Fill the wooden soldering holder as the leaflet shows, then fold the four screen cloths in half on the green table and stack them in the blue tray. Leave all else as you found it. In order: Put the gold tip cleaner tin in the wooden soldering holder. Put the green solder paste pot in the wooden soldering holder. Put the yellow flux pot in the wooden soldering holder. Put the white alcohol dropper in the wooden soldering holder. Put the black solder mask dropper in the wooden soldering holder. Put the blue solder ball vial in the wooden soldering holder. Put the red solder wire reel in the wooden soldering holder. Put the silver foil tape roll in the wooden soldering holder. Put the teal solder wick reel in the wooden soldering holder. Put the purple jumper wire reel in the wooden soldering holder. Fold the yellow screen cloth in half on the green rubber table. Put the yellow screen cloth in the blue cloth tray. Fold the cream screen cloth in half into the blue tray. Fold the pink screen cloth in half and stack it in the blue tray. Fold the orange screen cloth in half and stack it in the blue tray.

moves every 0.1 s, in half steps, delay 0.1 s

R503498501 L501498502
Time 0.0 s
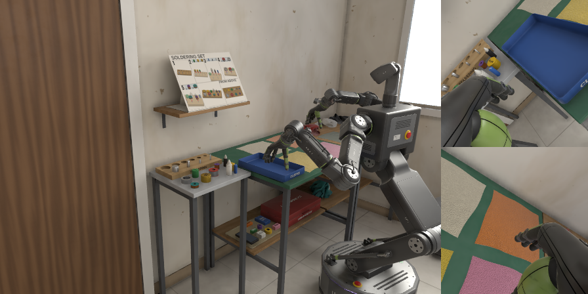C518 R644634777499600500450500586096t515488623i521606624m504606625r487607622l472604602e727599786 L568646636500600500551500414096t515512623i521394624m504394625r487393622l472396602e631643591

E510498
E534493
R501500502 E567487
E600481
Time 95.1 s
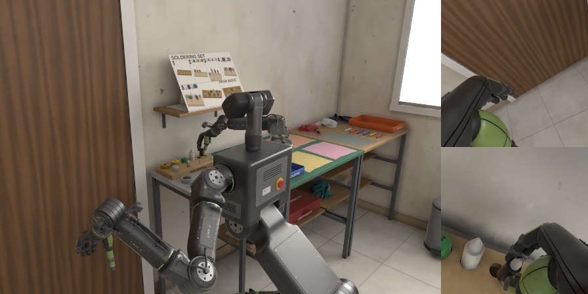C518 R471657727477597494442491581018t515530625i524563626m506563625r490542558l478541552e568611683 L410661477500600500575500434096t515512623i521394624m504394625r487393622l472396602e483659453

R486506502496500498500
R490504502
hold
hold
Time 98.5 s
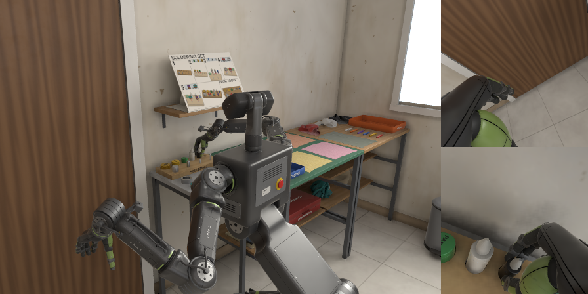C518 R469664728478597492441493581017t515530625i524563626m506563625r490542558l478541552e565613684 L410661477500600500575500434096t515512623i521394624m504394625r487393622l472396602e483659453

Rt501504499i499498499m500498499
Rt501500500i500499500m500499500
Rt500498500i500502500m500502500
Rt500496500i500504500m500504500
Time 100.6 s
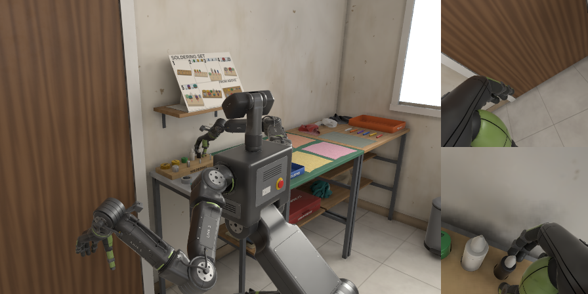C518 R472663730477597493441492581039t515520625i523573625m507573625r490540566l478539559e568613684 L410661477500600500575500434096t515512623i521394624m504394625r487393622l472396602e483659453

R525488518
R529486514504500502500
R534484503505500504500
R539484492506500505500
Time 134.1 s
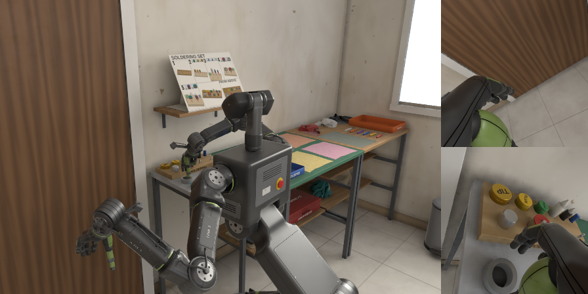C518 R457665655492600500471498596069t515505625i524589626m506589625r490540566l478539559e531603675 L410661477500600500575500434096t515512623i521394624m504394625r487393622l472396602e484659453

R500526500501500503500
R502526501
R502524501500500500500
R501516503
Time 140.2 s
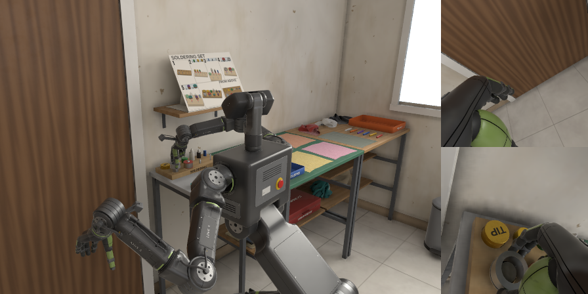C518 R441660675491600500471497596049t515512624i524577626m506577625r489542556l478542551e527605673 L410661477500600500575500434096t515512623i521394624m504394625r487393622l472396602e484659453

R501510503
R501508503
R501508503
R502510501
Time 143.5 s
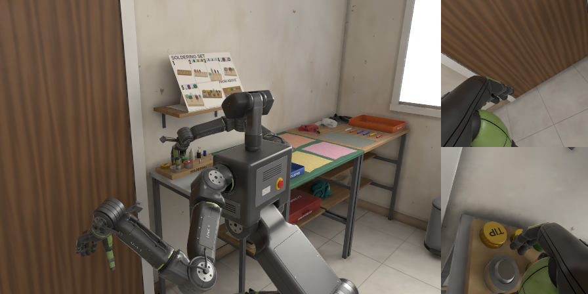C518 R443658673488599509471488595066t515506624i524587626m506587625r490540566l478539559e528602673 L410661477500600500575500434096t515512623i521394624m504394625r487393622l472396602e484659453

R528496464497498496500
R530498463
R535502459497498496500
R537504453495496496500
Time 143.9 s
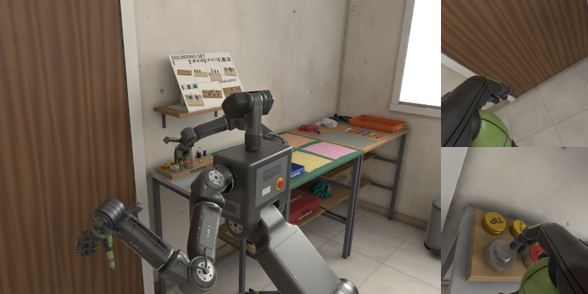C518 R449657665490599508469489595066t515506624i524587626m506587625r490540566l478539559e530601674 L410661477500600500575500434096t515512623i521394624m504394625r487393622l472396602e484659453

R538506452495496496500
R541506451495496496500
R540506452495496496500
R539506454495496496500
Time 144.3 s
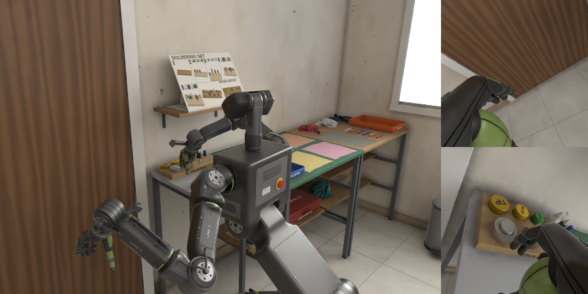C518 R458658654493600505466493594066t515506624i524587626m506587625r490540566l478539559e531600674 L410661477500600500575500434096t515512623i521394624m504394625r487393622l472396602e484659453

R536510457494498495500e497492496
R532510460496498494500
R530512465496496494500
R524512472
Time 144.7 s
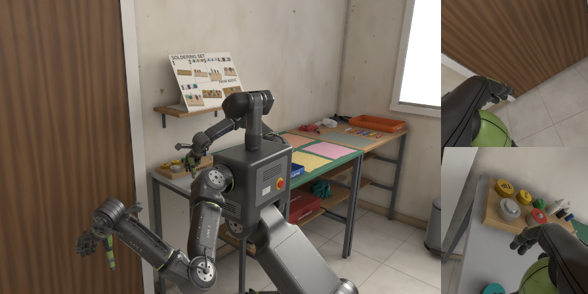C518 R466661644497600502463497593066t515506624i524587626m506587625r490540566l478539559e530599673 L410661477500600500575500434096t515512623i521394624m504394625r487393622l472396602e484659453

R517510482497498496500
R510506489
R504504495
hold
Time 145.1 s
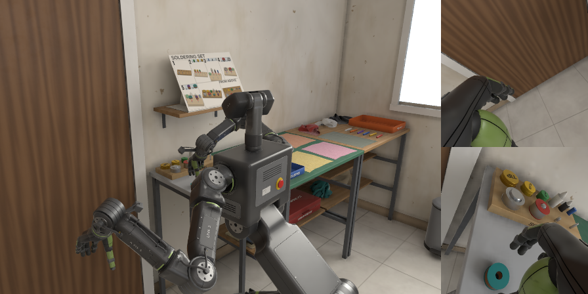C518 R468663640498600501463499593066t515506624i524587626m506587625r490540566l478539559e529600673 L410661477500600500575500434096t515512623i521394624m504394625r487393622l472396602e484659453

R501500503
hold
R501500503t500501500i500501500
R499504502t500506500i500498500m500497500r500501499
R499510502t500504500i500496500m500496500r500501500
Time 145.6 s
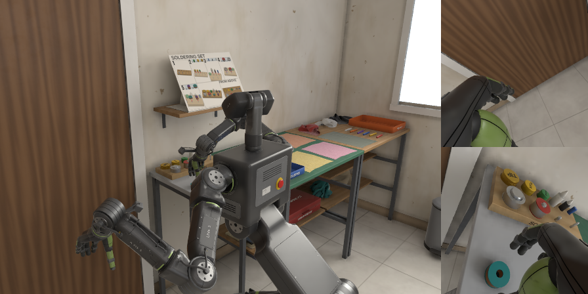C518 R468663640498600500463499593064t515508624i524587626m506586625r490540566l478539559e529600673 L410661477500600500575500434096t515512623i521394624m504394625r487393622l472396602e484659453

R499512502498500499500m500497500
R501512503t500504500i500499500m500498500
R501510503t500501500i500499500m500499500
R501510503t500499500
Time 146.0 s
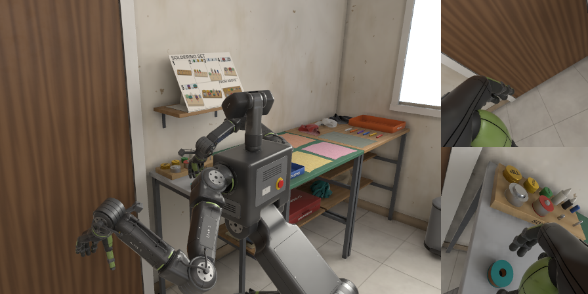C518 R468666640498600500463500593057t515512624i524584626m506583625r490541566l478539559e529601673 L410661477500600500575500434096t515512623i521394624m504394625r487393622l472396602e484659453

R499510502501500498500t500498500r500499500
R499512502t500499500
R499512502m500501500
R501510503498500499500
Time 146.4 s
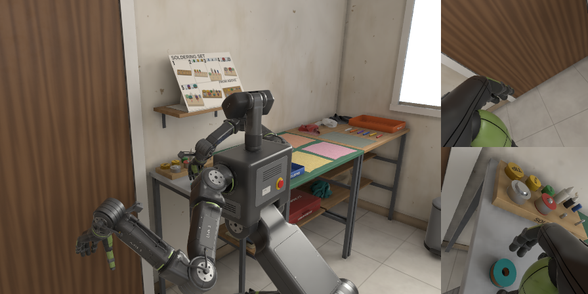C518 R468668640499600500463500593058t515510624i524583626m506583625r490540566l478539559e528603673 L410661477500600500575500434096t515512623i521394624m504394625r487393622l472396602e484659453

R501510503
R501510503
R500510500
R500510500
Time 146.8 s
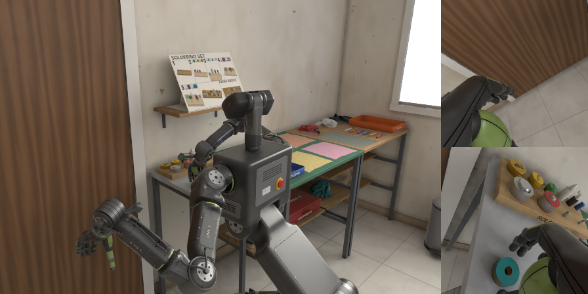C518 R468670641500600500463500593058t515510624i524583626m506584625r490540566l478539559e527604673 L410661477500600500575500434096t515512623i521394624m504394625r487393622l472396602e484659453

R499508502
R501506503
R502506501
hold
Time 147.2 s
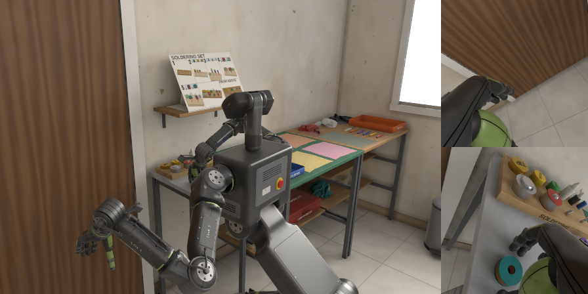C518 R468672640500600499463500593058t515510624i524583626m506584625r490540566l478539559e527605673 L410661477500600500575500434096t515512623i521394624m504394625r487393622l472396602e484659453

R499502502
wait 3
Rt500505500i500495500m500495500
hold
Rt500505500i500495500m500495500
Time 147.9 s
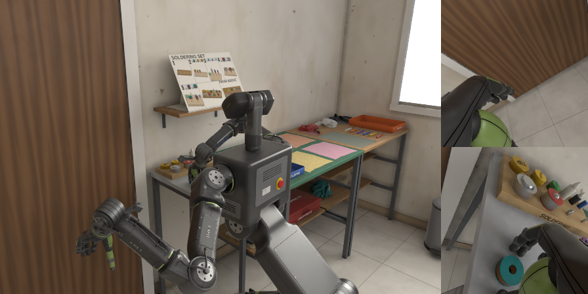C518 R468672640500600500463500593053t515513624i524581626m506581625r490540566l478539559e527605673 L410661477500600500575500434096t515512623i521394624m504394625r487393622l472396602e484659453

Rt500504500i500495500m500495500
Rt500504500i500495500m500495500
Rt500504500i500494500m500495500
Rt500504500i500494500m500495500
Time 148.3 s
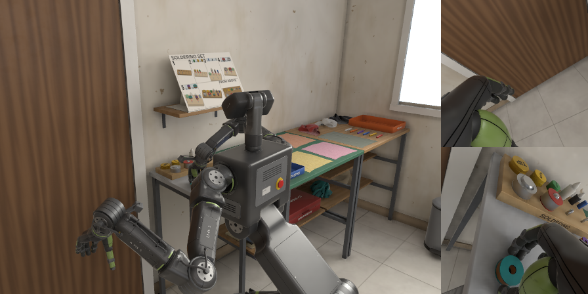C518 R468672640500600500463500593042t515518624i524575626m506575625r490540566l478539559e527605673 L410661477500600500575500434096t515512623i521394624m504394625r487393622l472396602e484659453

Rt500504500i500494500m500495500
Rt500499500i500493500m500499500
Rt500501500i499498500m500499500
Rt500507499i499497499m500497499r500501499l500500499
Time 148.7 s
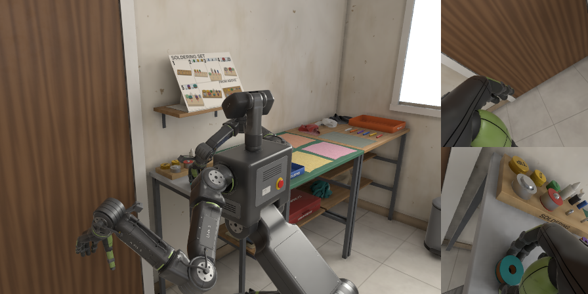C518 R468672641500600500463500593038t515518625i524570626m506572626r490540566l478539559e527605673 L410661477500600500575500434096t515512623i521394624m504394625r487393622l472396602e484659453

Rt501511498i499497498m500496498r500500497l501500497
Rt501507499i500498499m500498499r500500497
Rr500500497l501500497
Ri500497500r500500497
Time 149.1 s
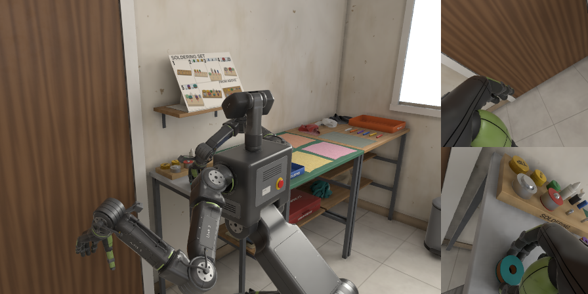C518 R468673640500600500463500593036t515520624i524571625m506571625r490540563l479539557e527605673 L410661477500600500575500434096t515512623i521394624m504394625r487393622l472396602e484659453

Rl500501498
hold
R501496503r500501499l500501499
R501490503
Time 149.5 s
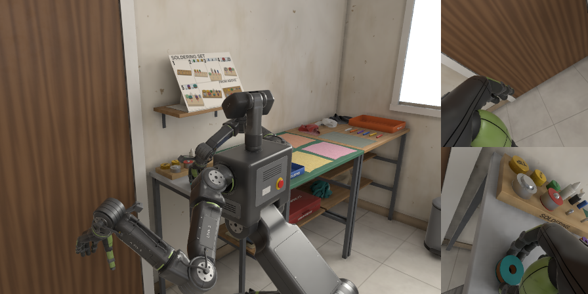C518 R468672640500600500463500593036t515520624i524571626m506571625r490540560l479540554e527605673 L410661477500600500575500434096t515512623i521394624m504394625r487393622l472396602e484659453

R499482502
R499476502500502500500
R501472507501502498500
R505472518
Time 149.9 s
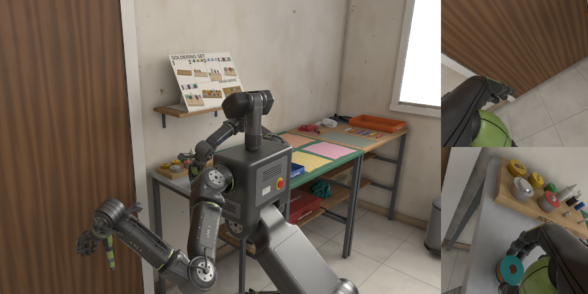C518 R468668641500600500463500593036t515520624i524571626m506571625r490541560l479541554e528602673 L410661477500600500575500434096t515512623i521394624m504394625r487393622l472396602e484659453

R509476533502500501500
R513484548
R513490557502500501500
R513492561
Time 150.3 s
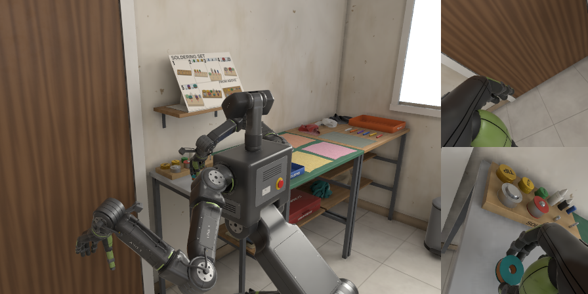C518 R470664648500600501464499593036t515520624i524571626m506571625r490541560l479541554e536601677 L410661477500600500575500434096t515512623i521394624m504394625r487393622l472396602e484659453

R513492561502500501500
R514492560502500501500
R514492560504500502500
R514494560
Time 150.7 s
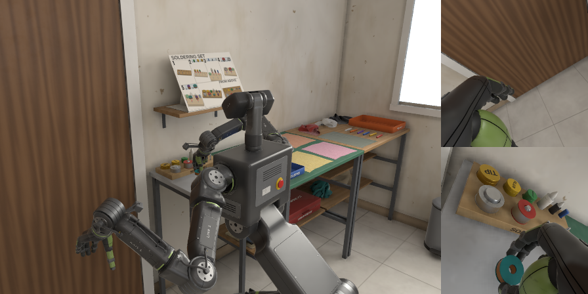C518 R473662661499600502463498593036t515520624i524571626m506571625r490541560l479541554e547602680 L410661477500600500575500434096t515512623i521394624m504394625r487393622l472396602e484659453

R514494560502500501500
R514492560502500501500
R513492561
R511492561502500501500
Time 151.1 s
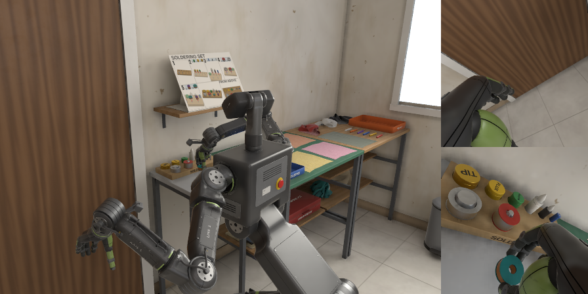C518 R476661674499600504463496593036t515520624i524571626m506571625r490541560l479541554e556603682 L410661477500600500575500434096t515512623i521394624m504394625r487393622l472396602e484659453

R510494560
R503496554502500501500
R499496550
R494496550
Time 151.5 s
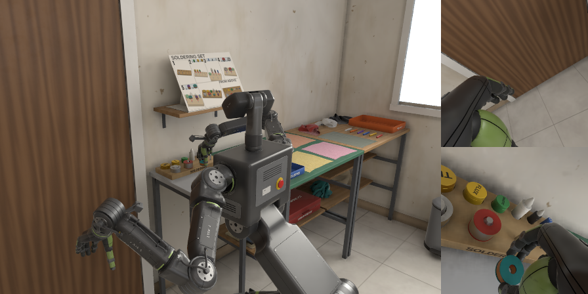C518 R477659688498600505463495593036t515520624i524571626m506571625r490541560l479541554e561605682 L410661477500600500575500434096t515512623i521394624m504394625r487393622l472396602e484659453

R492496549e503498499
R492496549e503496499
R493496543
R493500534498500499500
